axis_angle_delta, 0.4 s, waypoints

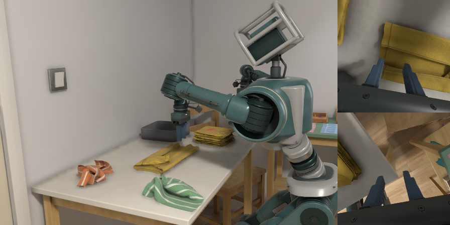R 242 -430 913, 0 1 -100, -35 -94 -1, 38. L 453 -70 841, 0 1 -100, 0 100 1, 38. Base. Camera -172 1264 1237, 45 -87 -19, -89 -45 -4

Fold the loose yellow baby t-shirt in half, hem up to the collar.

right position: 0.0 0.0 0.1; rotation: -0.65 0.76 0.07 0.3
left position: 0.1 -0.4 -0.6; rotation: -0.91 -0.04 0.42 0.3
base: 0.0 0.0 0.0
